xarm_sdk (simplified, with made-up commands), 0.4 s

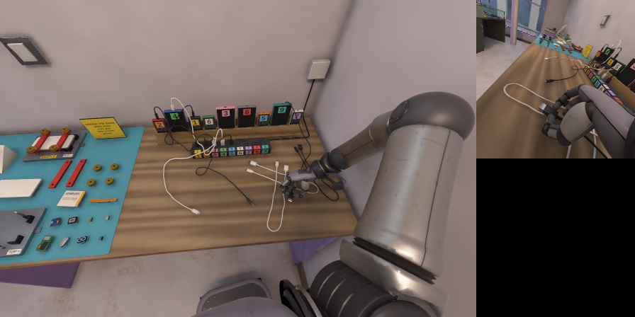R 360 -268 881, -36 33 -87, 57 82 7, 5, tips 15 26 91, 16 50 92, 6 37 53, -8 35 48. Base. Head -15 53. Camera 122 -23 1482, 58 -15 -80, -26 -97 0
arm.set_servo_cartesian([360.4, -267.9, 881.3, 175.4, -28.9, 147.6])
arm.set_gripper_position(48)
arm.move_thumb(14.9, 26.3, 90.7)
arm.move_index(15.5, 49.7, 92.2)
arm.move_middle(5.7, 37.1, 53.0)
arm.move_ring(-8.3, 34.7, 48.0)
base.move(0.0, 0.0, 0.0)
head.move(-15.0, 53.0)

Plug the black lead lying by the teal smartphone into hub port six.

arm.set_servo_cartesian([433.5, -254.5, 917.5, 197.0, -3.8, 151.5])
arm.set_gripper_position(0)
arm.move_thumb(15.3, 34.4, 87.4)
arm.move_index(16.8, 41.6, 88.0)
arm.move_middle(5.7, 37.0, 53.0)
arm.move_ring(-8.2, 36.0, 46.7)
